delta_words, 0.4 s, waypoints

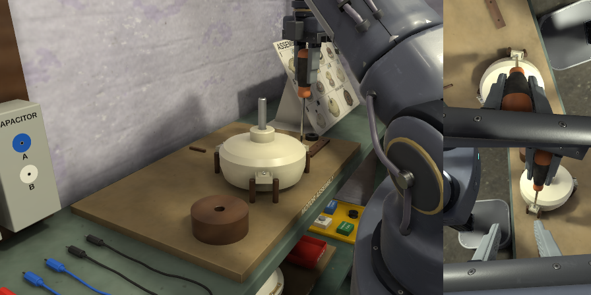R 288 128 913, -40 71 -58, -83 -1 56, 46. L 173 172 836, 0 100 0, 48 0 -88, 29. Base. Camera 405, -1 37 93, 100 3 0

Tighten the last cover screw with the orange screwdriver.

R right 0 tipaway 0 L left 3 up 1 away 2 ccw 52 close 28
